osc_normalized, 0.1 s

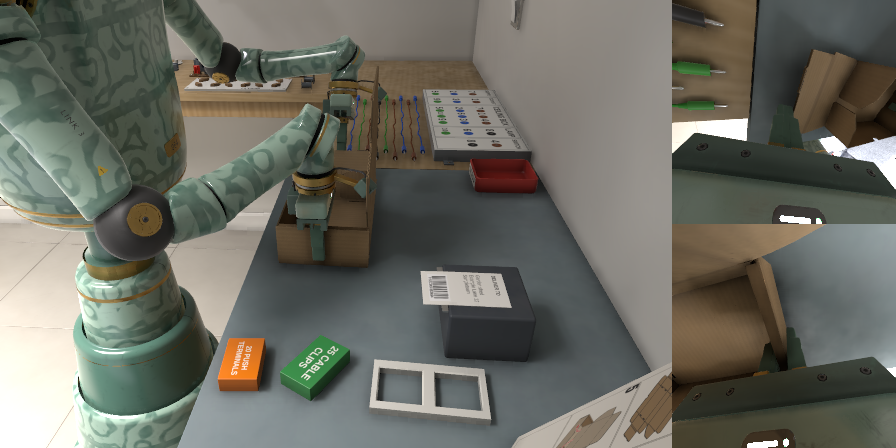R 396 -53 30, 2 2 -100, -2 -100 -2, 9. L 400 330 57, -1 -39 -92, -1 -92 39, 0. Base. Camera 506 -801 518, -9 86 -50, 100 10 -2

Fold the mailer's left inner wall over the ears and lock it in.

[0.000, 0.000, 0.000, 0.000, 0.000, 0.000, 0.93, -0.003, -0.055, 0.078, 0.010, -0.001, 0.001, 0.71, 0.000, 0.000, 0.000]
